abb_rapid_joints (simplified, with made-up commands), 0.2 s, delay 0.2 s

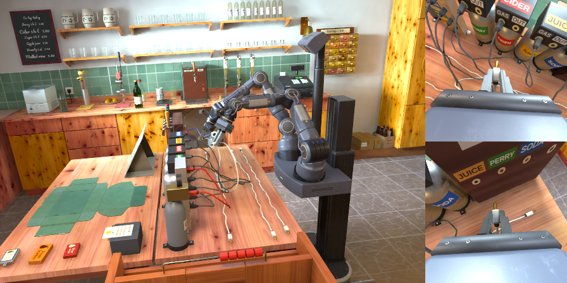R joints 18 25 12 97 -59 32 49, 582 -353 179, 53 -19 -83, -33 -94 0, 15. L joints -84 73 -92 89 45 57 17, 525 10 266, 53 19 -83, 35 -94 1, 15. Torso joints 497. Base. Camera 684 1579 823, -8 -94 -33, -99 11 -5
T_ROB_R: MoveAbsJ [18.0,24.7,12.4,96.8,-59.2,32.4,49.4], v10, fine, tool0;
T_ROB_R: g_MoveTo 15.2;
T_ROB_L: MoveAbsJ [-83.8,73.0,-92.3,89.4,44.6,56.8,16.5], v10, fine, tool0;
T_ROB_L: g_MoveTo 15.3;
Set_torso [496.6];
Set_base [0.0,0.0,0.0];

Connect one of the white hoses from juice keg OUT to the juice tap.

T_ROB_R: MoveAbsJ [23.6,28.6,18.2,91.9,-53.4,30.4,33.3], v150, fine, tool0;
T_ROB_R: g_MoveTo 0.2;
T_ROB_L: MoveAbsJ [-77.1,75.5,-85.6,72.1,46.2,59.1,16.6], v400, fine, tool0;
T_ROB_L: g_MoveTo 0.0;
